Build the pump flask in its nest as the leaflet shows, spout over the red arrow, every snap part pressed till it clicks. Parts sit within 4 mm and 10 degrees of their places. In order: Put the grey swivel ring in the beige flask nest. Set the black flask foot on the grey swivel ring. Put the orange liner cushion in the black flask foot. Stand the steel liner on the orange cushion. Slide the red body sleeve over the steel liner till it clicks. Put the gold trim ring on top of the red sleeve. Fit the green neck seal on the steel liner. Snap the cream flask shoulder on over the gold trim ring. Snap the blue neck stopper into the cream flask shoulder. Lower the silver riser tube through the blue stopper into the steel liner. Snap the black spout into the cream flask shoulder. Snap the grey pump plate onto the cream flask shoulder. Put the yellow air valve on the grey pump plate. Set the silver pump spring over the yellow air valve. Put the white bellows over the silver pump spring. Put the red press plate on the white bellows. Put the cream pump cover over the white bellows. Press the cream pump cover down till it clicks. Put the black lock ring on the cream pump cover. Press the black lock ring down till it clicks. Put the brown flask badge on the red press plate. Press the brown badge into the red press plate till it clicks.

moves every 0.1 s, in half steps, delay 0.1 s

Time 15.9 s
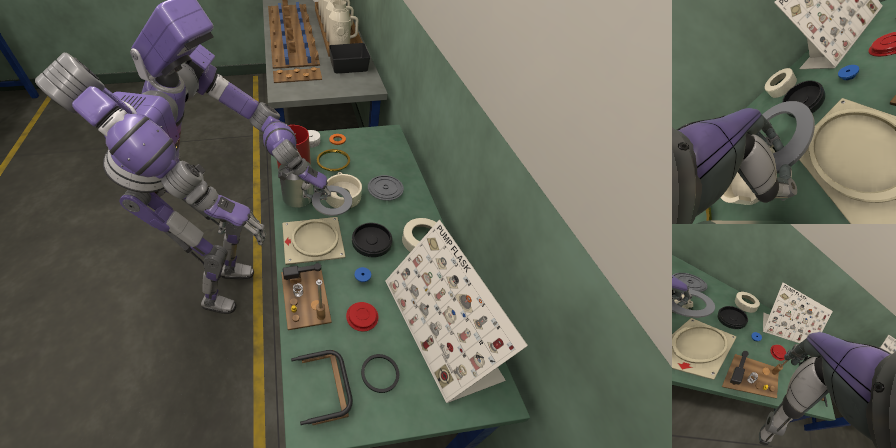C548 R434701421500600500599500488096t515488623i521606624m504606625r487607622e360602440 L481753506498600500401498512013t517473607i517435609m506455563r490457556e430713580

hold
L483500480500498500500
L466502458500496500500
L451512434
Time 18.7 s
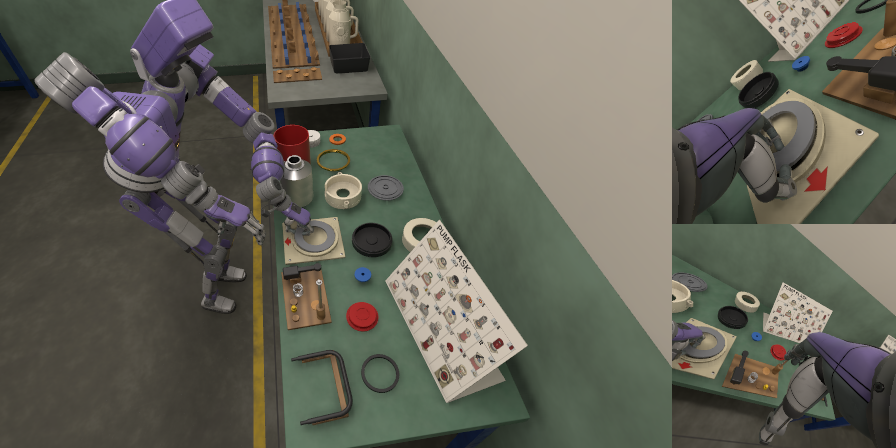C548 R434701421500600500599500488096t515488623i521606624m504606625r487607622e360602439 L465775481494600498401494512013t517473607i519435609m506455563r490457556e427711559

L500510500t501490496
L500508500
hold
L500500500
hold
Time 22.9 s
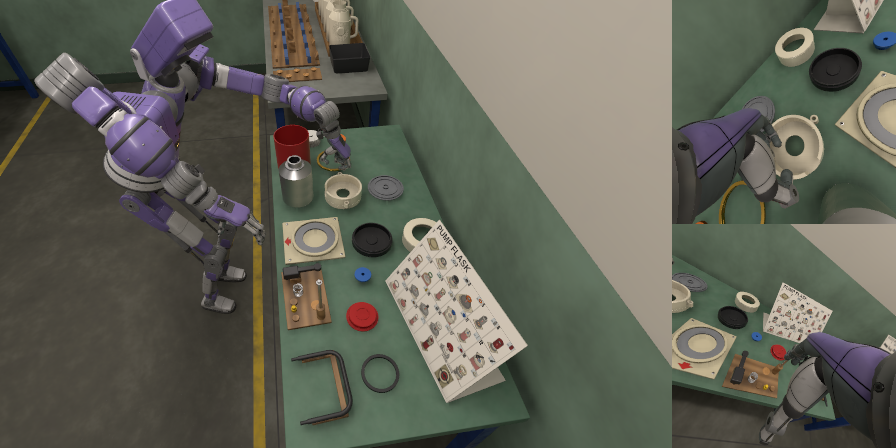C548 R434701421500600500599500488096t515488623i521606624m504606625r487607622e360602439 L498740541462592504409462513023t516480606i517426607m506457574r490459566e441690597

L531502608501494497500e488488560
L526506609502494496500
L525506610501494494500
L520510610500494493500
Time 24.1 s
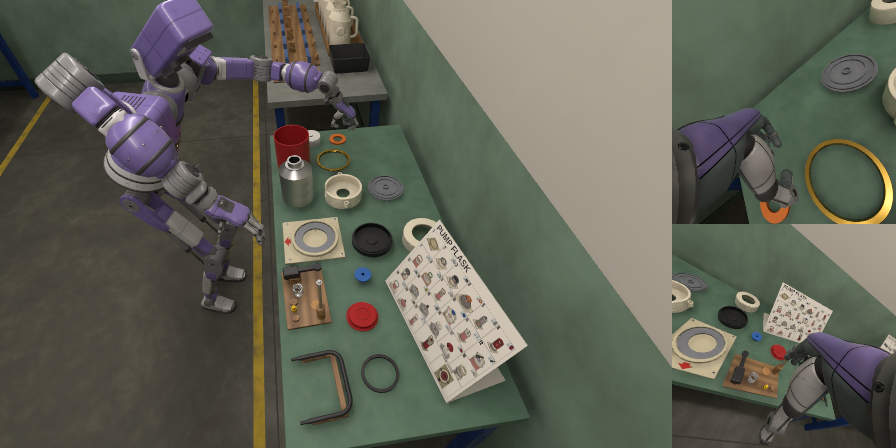C548 R434701421500600500599500488096t515488623i521606624m504606625r487607622e360602439 L507748612481598499402481496023t516480606i517426607m506457574r490459566e421689635

L479528598500488478500
L480522577502490480500
L483518556503492486500
L492508524
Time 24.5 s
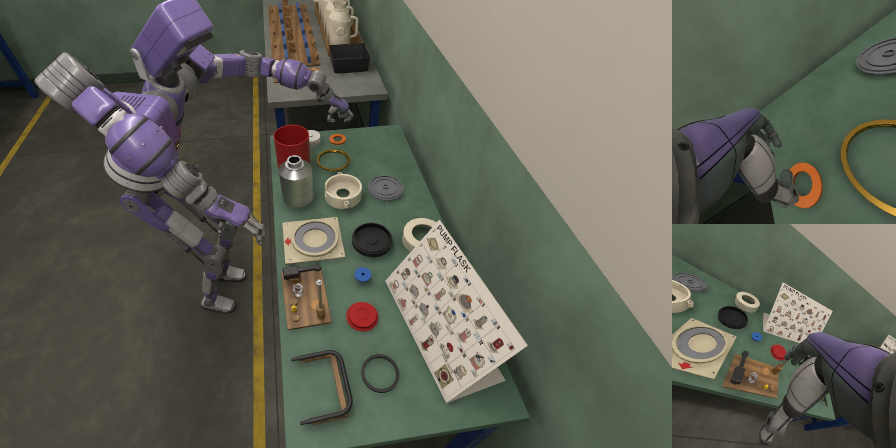C548 R434701421500600500599500488096t515488623i521606624m504606625r487607622e360602439 L504753633497600499401497488023t516480606i517426607m506457574r490459566e409689645

hold
hold
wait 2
R502502499
R504506500501498497500
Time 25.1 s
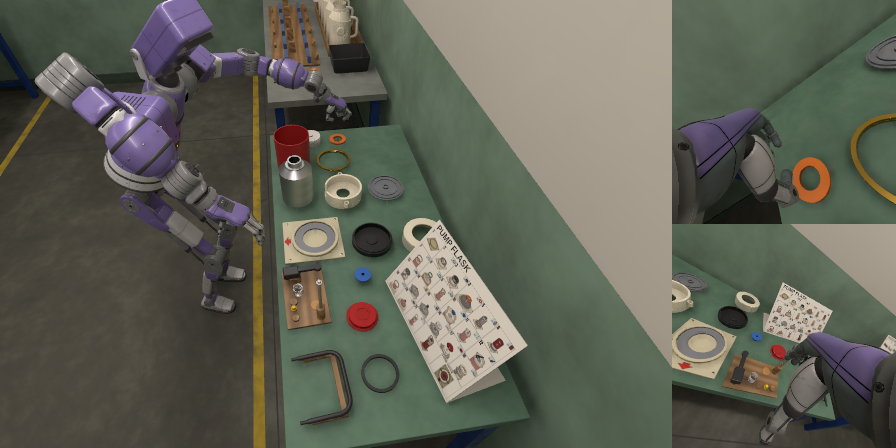C548 R434701421500600500599500488096t515488623i521606624m504606625r487607622e360602440 L503754636499600500401499486023t516480606i517426607m506457574r490459566e407689646

R508510502498498494500
R513514501499498491500
R517516501498496489500
R519520500499496487500
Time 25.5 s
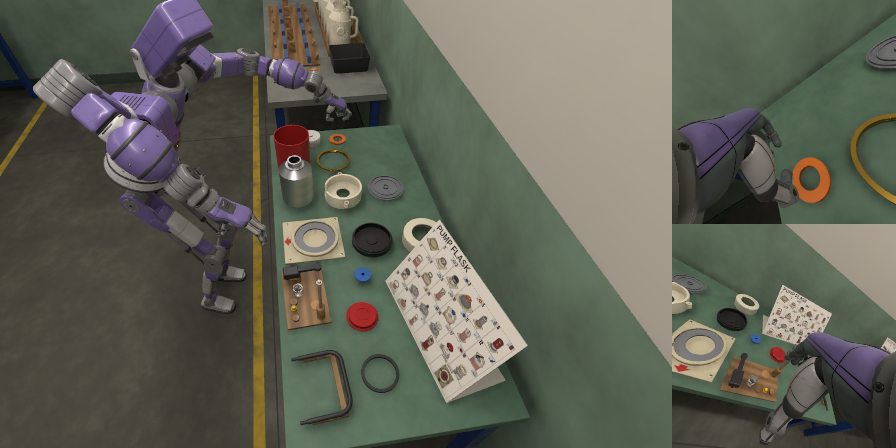C548 R436703422504600500599496489096t515488623i521606624m504606625r487607622e359605436 L503754636499600500401499486023t516480606i517426607m506457574r490459566e407689646

R523524502498496485500
R527528504498496485500
R529530508496498483500e484566449
R531530511496498483500e480576446
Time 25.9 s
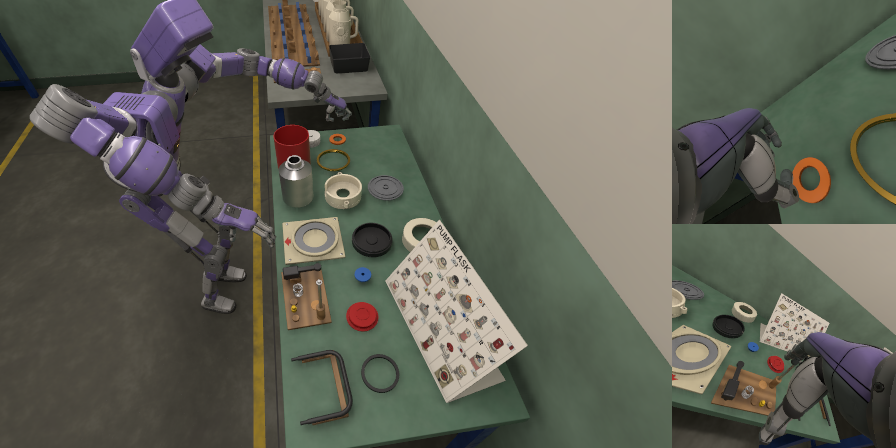C548 R442709422514599499599486493096t515488623i521606624m504606625r487607622e356614426 L503754636499600500401499486023t516480606i517426607m506457574r490459566e407689646

R532532513496500483500e483586447
R534532516495502482500e488594451
R534532521496502483500e488604455
R535532525496502486500e493612462
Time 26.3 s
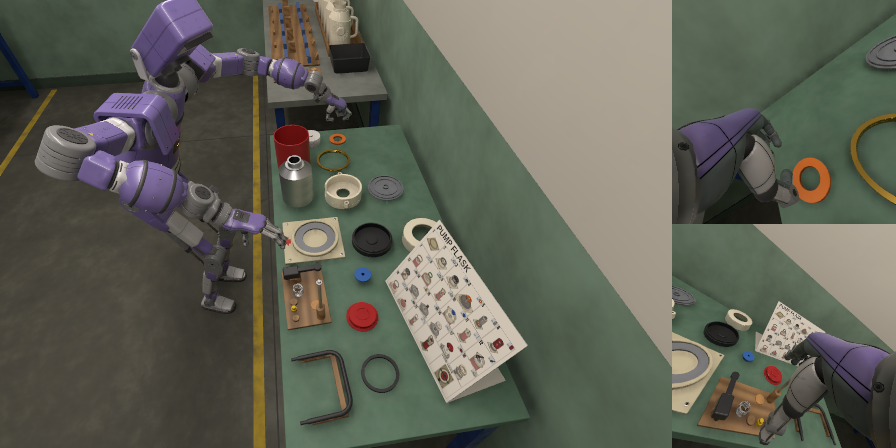C548 R449715425527596496596473493096t515488623i521606624m504606625r487607622e353632415 L503754636499600500401499486023t516480606i517426607m506457574r490459566e407688646

R534534528497504488500e498618471
R533532533496506490500e503618479
R532532539497506492500
R527530542497506495500e514620500
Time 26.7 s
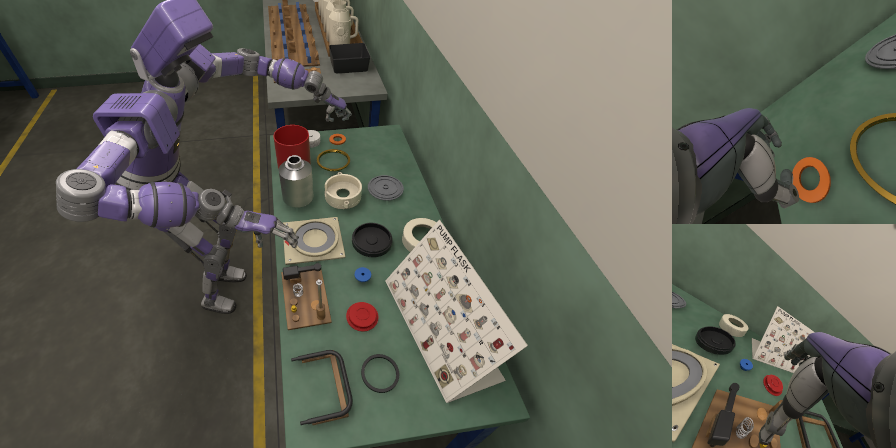C548 R457722431535593493593464491096t515488623i521606624m504606625r487607622e353657409 L503754636499600500401499486023t516480606i517426607m506457574r490459566e407688646

R524530546499506498500e518618510
R523522552500504500500e525616520 L501498502499500498500
R519522552500502504500e525610529
R516522559502500506500e531606537
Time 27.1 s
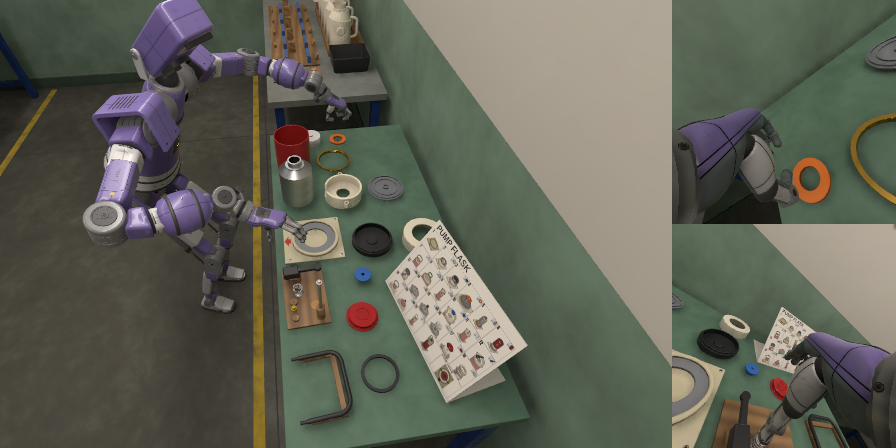C548 R462728441536593490592463488096t515488623i521606624m504606625r487607622e357683411 L503754637500600500401500486023t516480606i517426607m506457574r490459566e407688646

R515518561503500508500e532596543
R510516560504498510500e533586548
R507512560504496510500e532578551
R506508558504494510500e530568552
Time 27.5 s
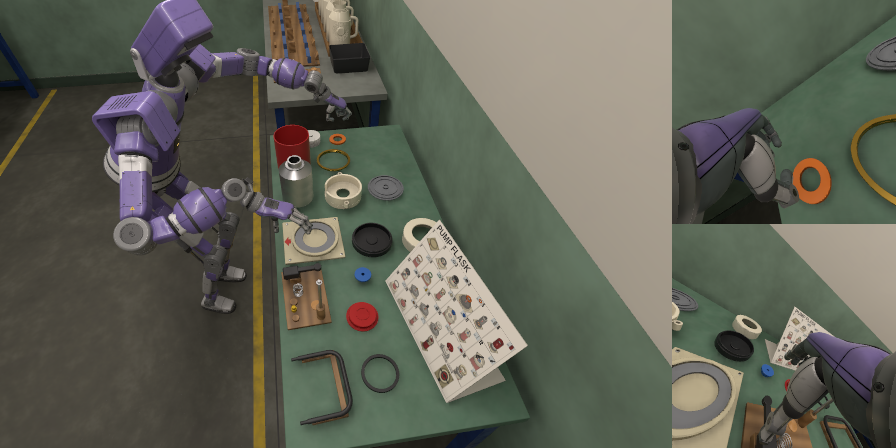C548 R465732454530595493594469487096t515488623i521606624m504606625r487607622e364705420 L503754637500600500401500486023t516480606i517426607m506457574r490459566e407688646

R505504556503492508500e529558550
R502504551503492508500e527548547
R498502546503492508500e525540543
R499498539503494508500e522532538
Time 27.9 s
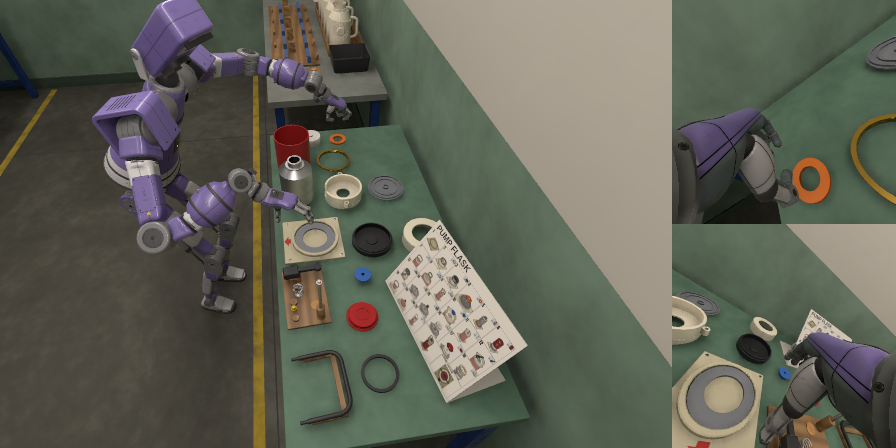C548 R465734467524597496597476492096t515488623i521606624m504606625r487607622e370718431 L503755637500600500401500486023t516480606i517426607m506457574r490459566e407689646

R500498533503494505500e519524533
R500500526502494503500e513518525
R499500517502496503500e509512518
hold
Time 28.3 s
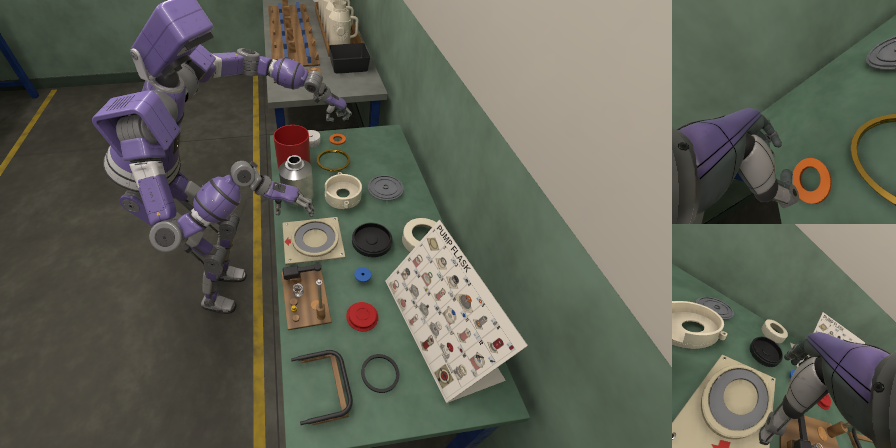C548 R465734474520598499598480496096t515488623i521606624m504606625r487607622e374724438 L503754637500600500401500486023t516480606i517426607m506457574r490459566e407689646

R499500503
hold
R500500500
hold
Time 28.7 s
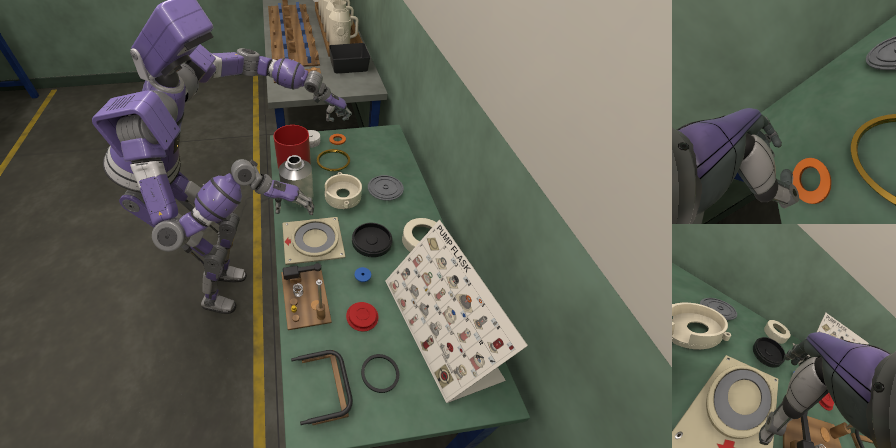C548 R465734475519598500598481497096t515488623i521606624m504606625r487607622e375724439 L503754637500600500401500486023t516480606i517426607m506457574r490459566e407689646

hold
Rr500497501
Ri501500500m501500500r500476499
Ri502500500m502500500r501442481
Ri502500500r502441455
Rr503464450
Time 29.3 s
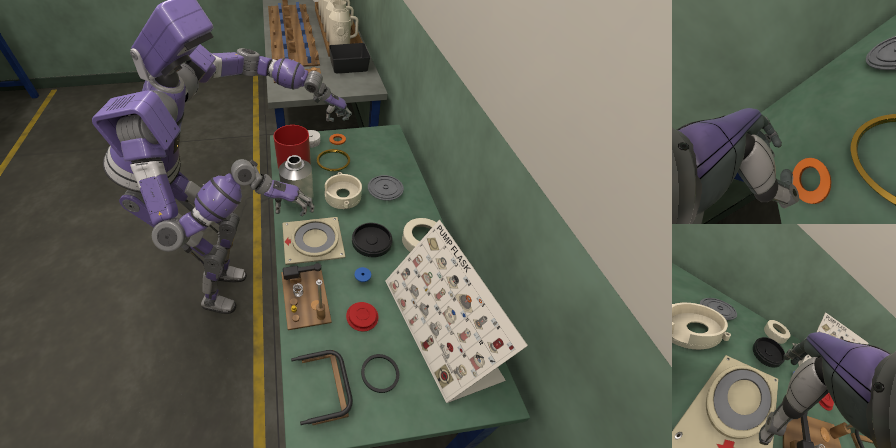C548 R465734475519598500598481497096t515488623i523605624m505606625r488560612e375724439 L503754637500600500401500486023t516480606i517426607m506457574r490459566e407689646

hold
Rr501500487
Rr500501495
R506502501t500504501i500493501m500496500r500501497
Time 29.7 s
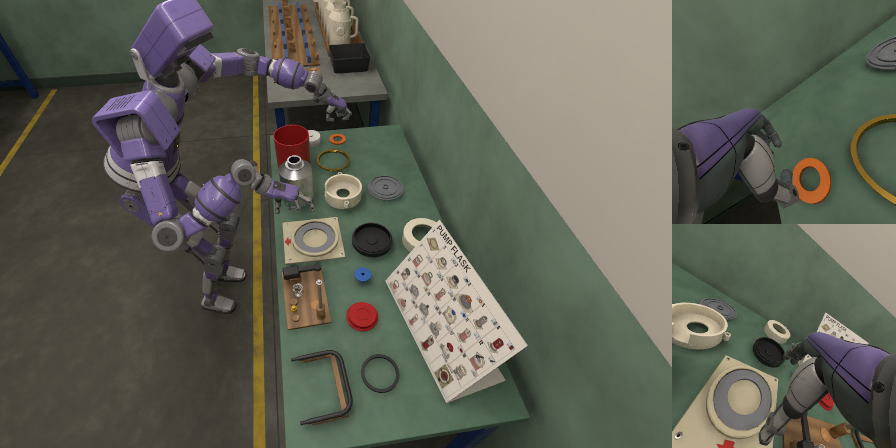C548 R465734475519598500598481497096t515488623i523606624m506606625r490540568e375724439 L503754637500600500401500486023t516480606i517426607m506457574r490459566e407689646

R524510504500504500500t500509501i500488501m500491500
R545520507500508500500t500511501i501486501m500488500
R567530509500512500500t500513500i501488500m500488500
R583536511500516500500t500512500i500489500m500488500
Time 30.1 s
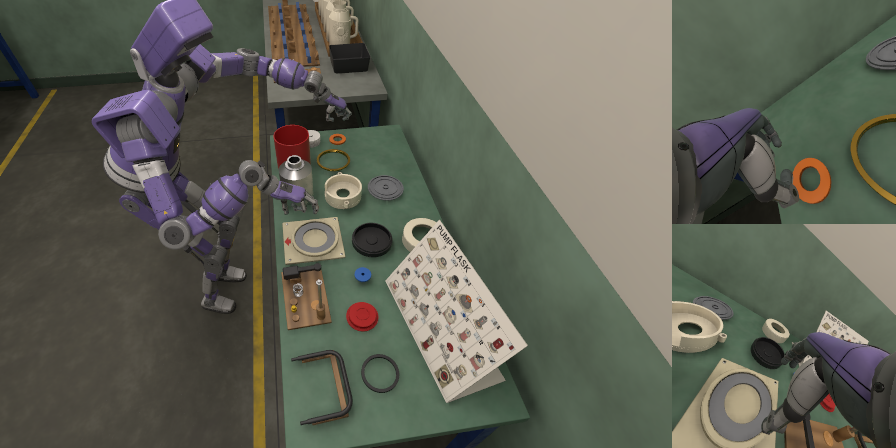C548 R472737476519598499598481493080t515498624i524591626m506595625r490540566e378725442 L503754637500600500401500486023t516480606i517426607m506457574r490459566e407689646

R588540513500516500500t500512500i500489500m500488500
R588540513499516498500t500513500i500489500m500488500
R591542513499518498500t500512500i500488500m500488500
R591542513499518498500t500510500i500489500m500488500
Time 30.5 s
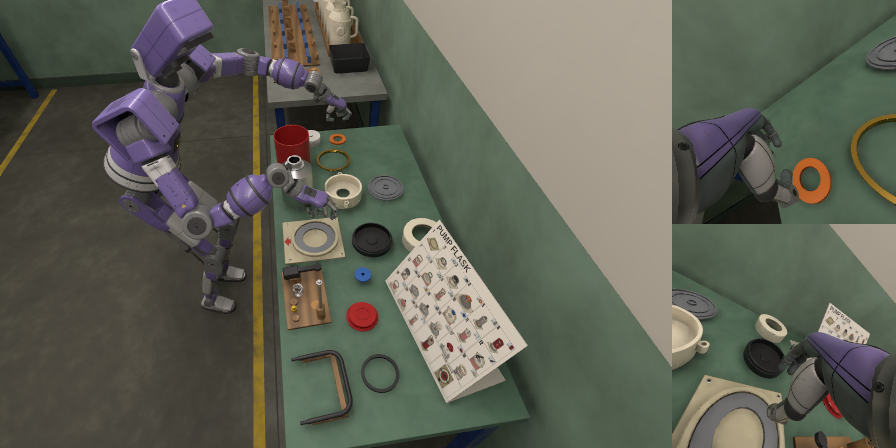C548 R491746479518598497596482481049t515514624i524577626m506580625r490540566e391727454 L503754637500600500401500486023t516480606i517426607m506457574r490459566e407689646

R588544513499516498500t500509500i500494500m501489500
R586546512499516498500t500504500i500496500m501495500
R579548512499516498500t500503500m500497500
R567550509499514498500t500500499
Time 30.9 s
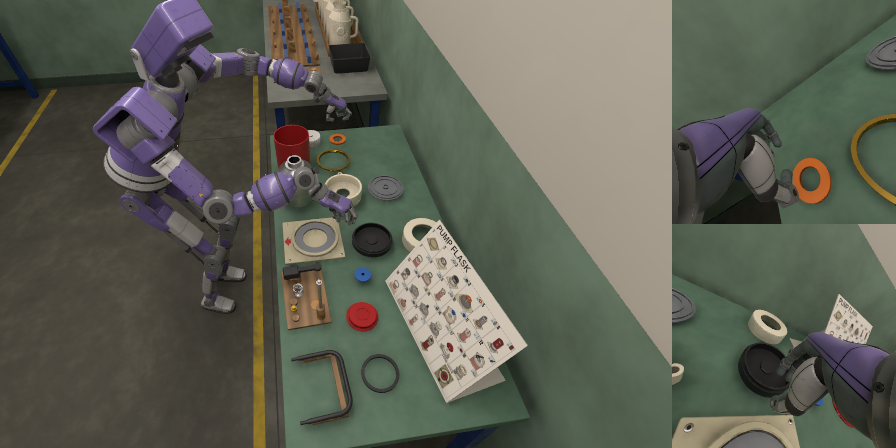C548 R510755482517598494593482469030t515523624i524568626m507569625r490540566e405723468 L503754637500600500401500486023t516480606i517426607m506457574r490459566e407689646

R539546506501510497500t500505499i500497499m500496499r500500499
R513538501t500502500i500500499m500499500r500499500
R502524499t500502500i500499500m500499500r500500499
Rt500499501i500502501m500502501r500500501
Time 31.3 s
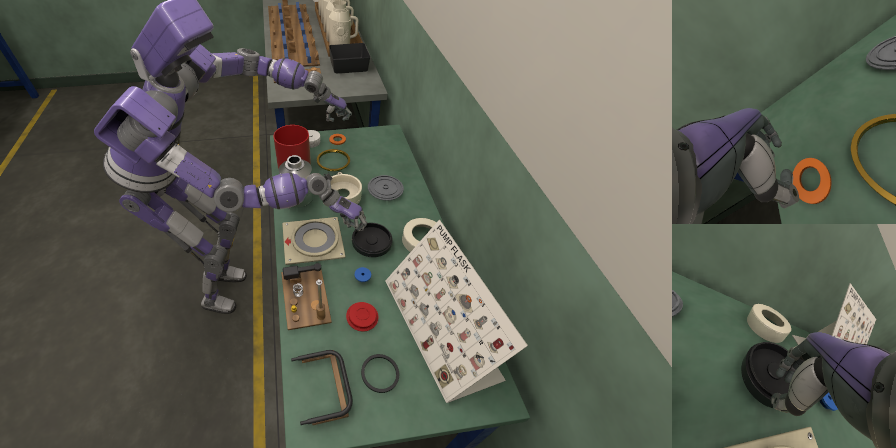C548 R517764483517598493591481463025t515526624i524566625m506566625r490540566e413718476 L503754637500600500401500486023t516480606i517426607m506457574r490459566e407689646

Rt500500501m500501500
hold
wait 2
R500516500
R499532503
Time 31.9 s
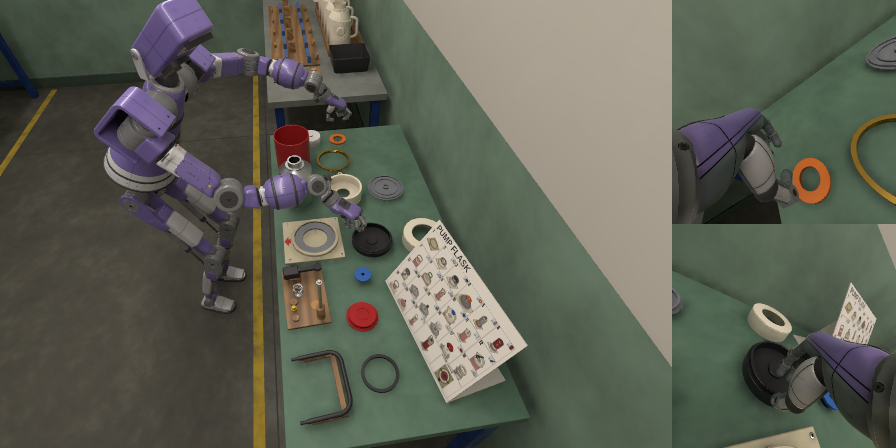C548 R517765483518598493591481463026t515526625i524567626m506567625r490540567e413719477 L503754637500600500401500486023t516480606i517426607m506457574r490459566e407689646

R499538503
R500536500
R500522500
hold
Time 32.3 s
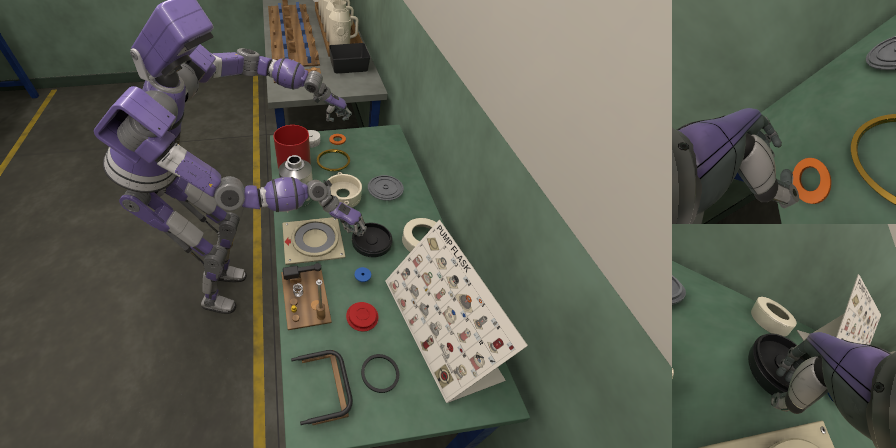C548 R517772483518598493591481463026t515526625i524568626m506567625r490540567e413719479 L503754637500600500401500486023t516480606i517426607m506457574r490459566e407689646

hold
Rt500505499i500495499m500497500
Rt500507499i500493499m500495500
Ri500494500m500495500
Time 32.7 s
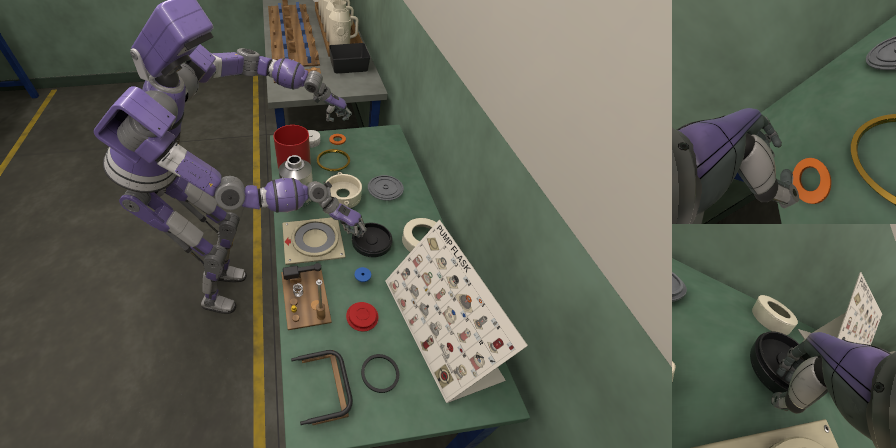C548 R517773483518598493591481463021t515529624i524565625m506565625r490540567e413718479 L503754637500600500401500486023t516480606i517426607m506457574r490459566e407689646

Rt500504500i500496500m500495500
Rt500503500i500496500m500495500
Rt500503500i500495500m500495500
Rt500503500i500495500m500495500
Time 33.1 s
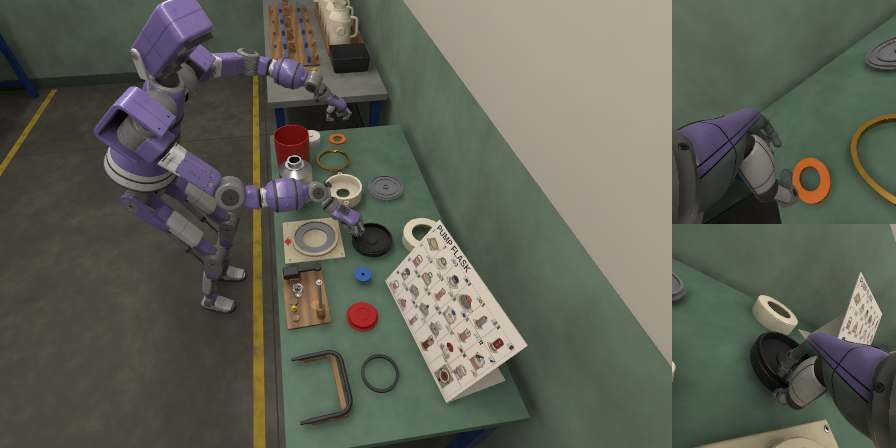C548 R517773483518598493591481463009t515534624i524559625m506559625r490540567e413719479 L503754637500600500401500486023t516480606i517426607m506457574r490459566e407689646

Rt500504500i500495500m500495500
Rt500499500i500499500m500494500
Rt500504499i499497499m500498499r500500499
Rt501513496i498494498m499496497r500500497
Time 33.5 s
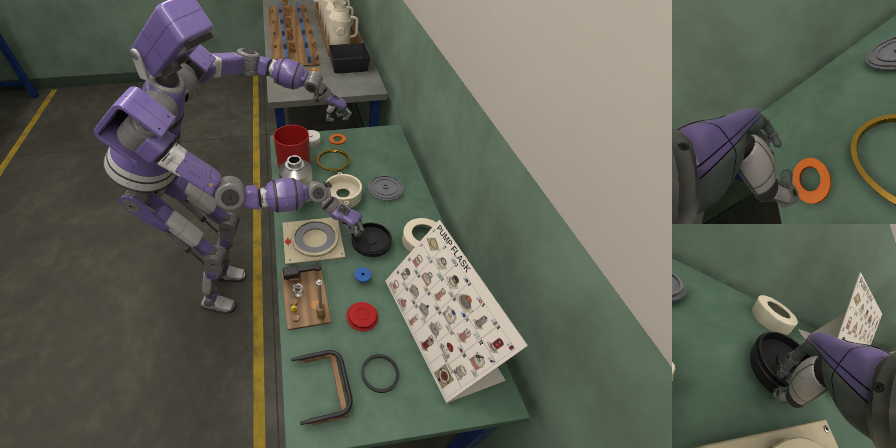C548 R517773483518598493591481463005t515534625i524555626m507554626r490540567e413718479 L503754637500600500401500486023t516480606i517426607m506457574r490459566e407689646

Rt502520492i498491496m499493495
Rt502520492r500500497
Ri498490496m500490495r500500497
Rr500500497
Rr500500497
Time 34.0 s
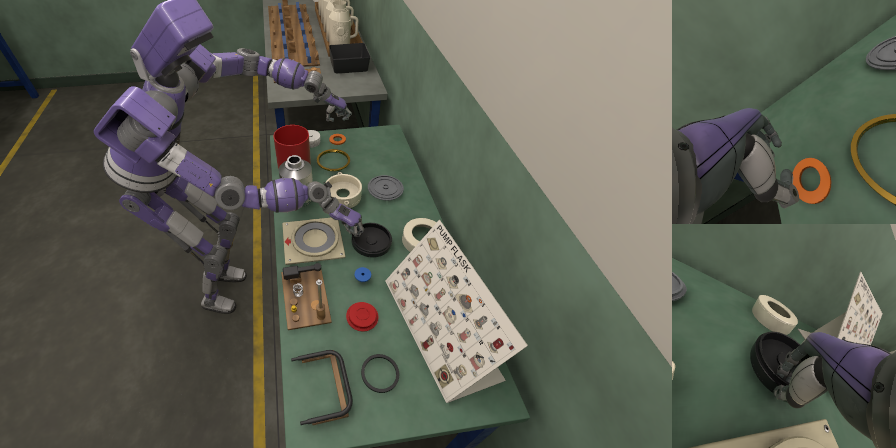C548 R517773483518598493591481463002t515537624i524555625m507555625r490540562e413719479 L503754637500600500401500486023t516480606i517426607m506457574r490459566e407689646

Rr500500497
hold
Rr500501498
R500496500
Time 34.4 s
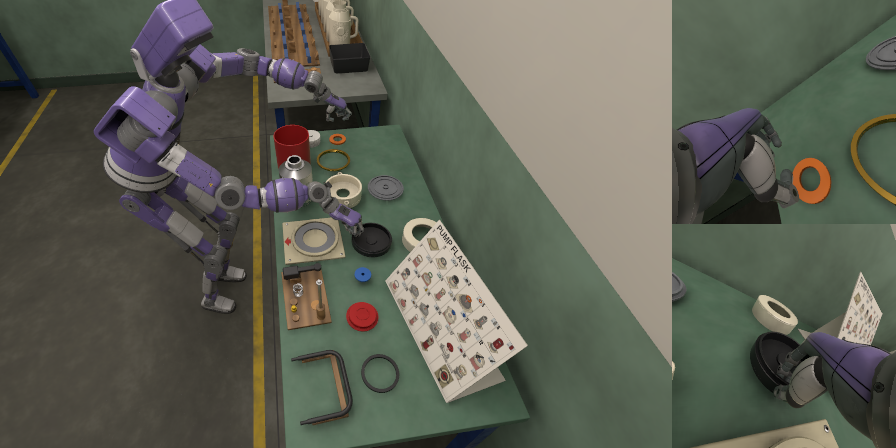C548 R517773483518598493591481463002t516537624i524555625m508555625r490540558e413718479 L503754637500600500401500486023t516480606i517426607m506457574r490459566e407689646

R497480499
R490462499497498499500r500501499e488508477
R466450498499492498500
R438448496500486500500e443534437
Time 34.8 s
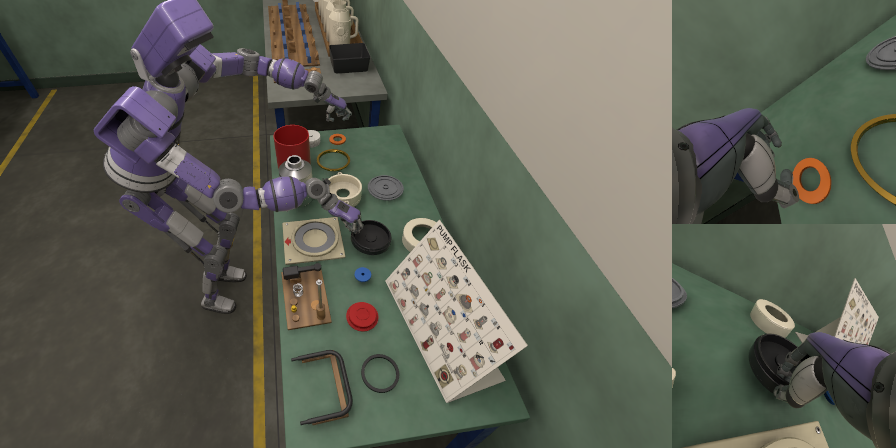C548 R514766483519598493592480466002t516538624i524555625m508555625r490542557e409721474 L503754637500600500401500486023t516480606i517426607m506457574r490459566e407689646

R414458495500486500500m498490495r500501499e427536430
R404470497500486500500
R400482499500486500500
R397486499500486500500
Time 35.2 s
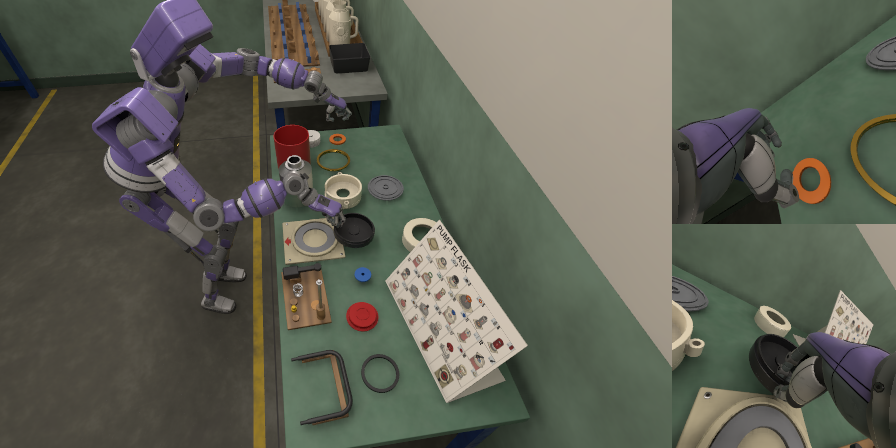C548 R497759482520598494595479475002t516538624i524555626m507555625r490543556e397727463 L503754637500600500401500486023t516480606i517426607m506457574r490459566e407688646

R400492499500488500500
R401498497500488500500e417508451
R402506498500488500500e417500451
R406516501500490500500e417498458
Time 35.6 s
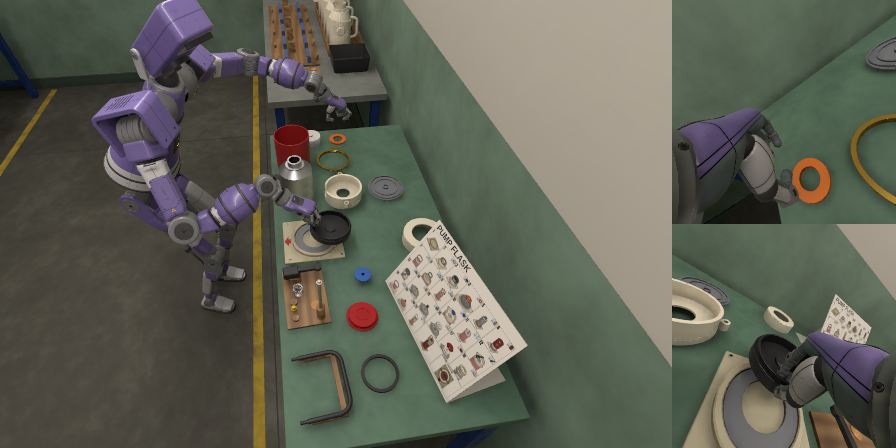C548 R472758482521598496597479485002t516538624i524555626m507555625r490543556e374731449 L503754637500600500401500486023t516480606i517426607m506457574r490459566e407689646

R439526501500494500500
R467536500500496500500 L500500500
R487524499
hold
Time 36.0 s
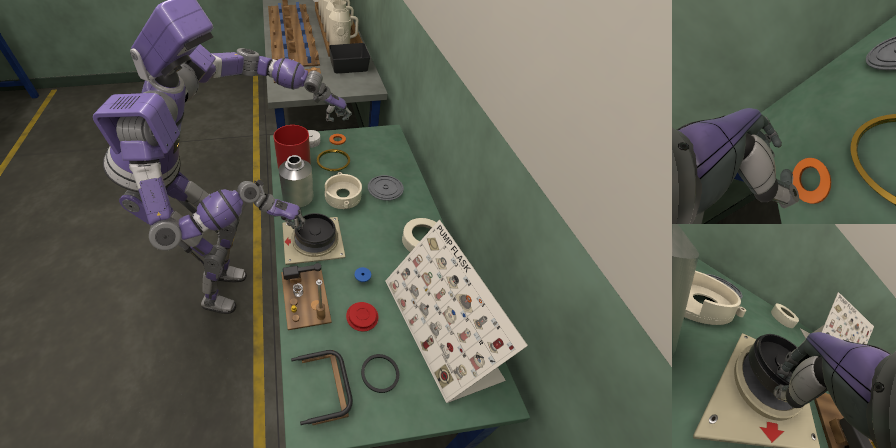C548 R463764482521598497597478488002t516538624i524555626m507555625r490543556e365731446 L503754637500600500401500486023t516480606i517426607m506457574r490459566e407689646

R500500500
hold
hold
hold
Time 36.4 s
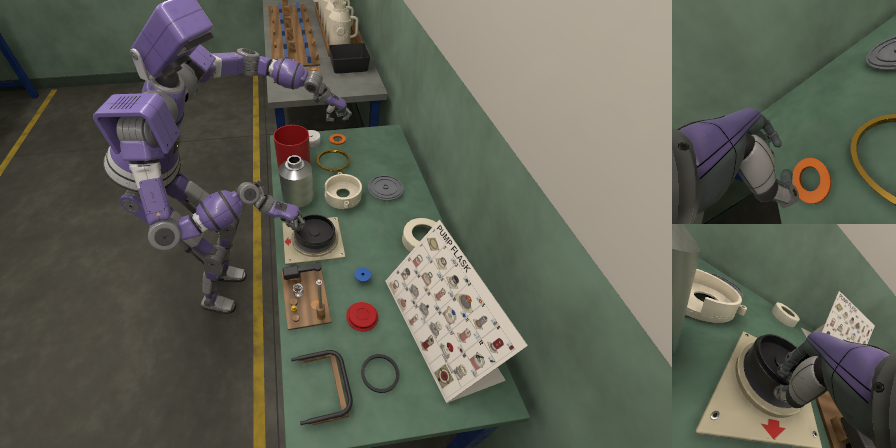C548 R463764482521598497597478488002t516538624i524555626m507555625r490543556e365731446 L503754637500600500401500486023t516480606i517426607m506457574r490459566e407689646

R500502500
R500506500501500497500
R499510498500500496500
R499512498500500496500
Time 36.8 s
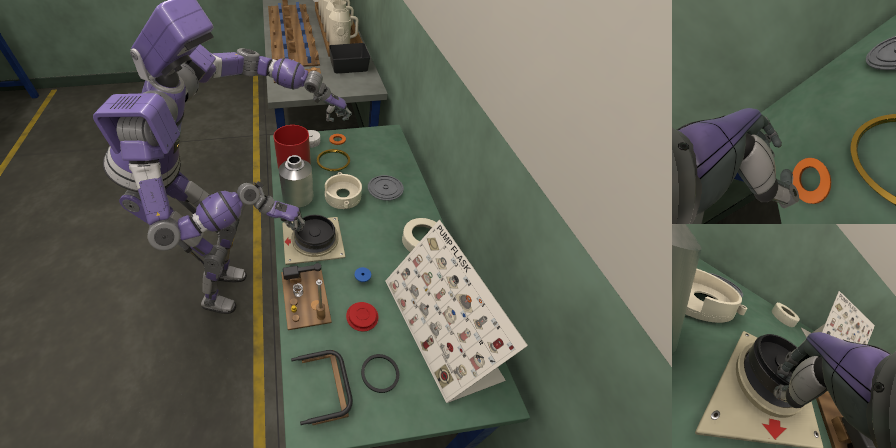C548 R463765482522597497597478488002t516538624i524555626m507555625r490543556e364731446 L503754637500600500401500486023t516480606i517426607m506457574r490459566e407689646

R500510500500500496500
R498512501
R500512500
R500510500
